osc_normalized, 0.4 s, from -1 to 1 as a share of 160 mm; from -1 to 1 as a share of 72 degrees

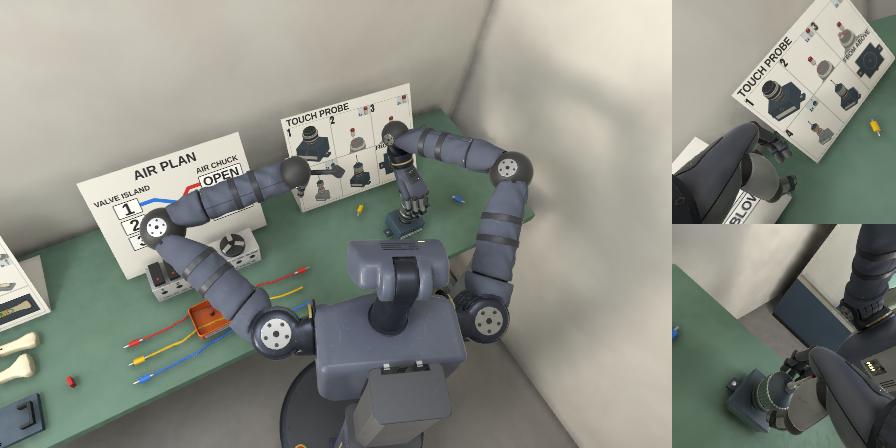R 459 -166 126, 0 0 -100, -88 -48 0, 56, tips 15 12 124, 22 84 125, 4 83 126, -13 77 122, -28 80 110. L 485 150 192, 0 0 -100, -100 2 0, 23, tips 15 -28 124, 23 -65 126, 6 -66 126, -10 -41 66, -21 -39 60. Base. Camera -262 183 1170, 53 -10 -84, -10 -99 5

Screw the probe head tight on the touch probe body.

[-0.005, -0.001, -0.001, 0.002, -0.003, 0.194, -0.17, 0.000, 0.000, 0.000, 0.000, -0.011, 0.000, 0.000, 0.000, 0.000, 0.000, 0.029, 0.000, 0.000, 0.017, 0.000, 0.000, 0.000, 0.000, 0.000, 0.000, 0.000, 0.53, 0.000, 0.000, 0.000, 0.000, 0.000, 0.000, 0.000, 0.000, 0.000, 0.000, 0.000, 0.000, 0.000, 0.000, 0.000, 0.000, 0.000, 0.000]
